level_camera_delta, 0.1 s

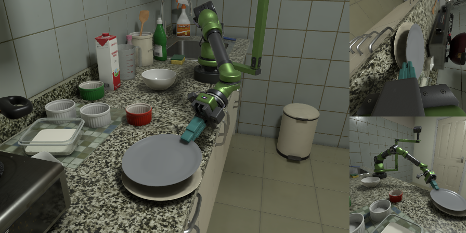R 36 409 690, -58 54 -61, -37 -84 -40, 2. Camera 476, 0 45 90, 100 0 0

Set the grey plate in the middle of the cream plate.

R497498488499494501498
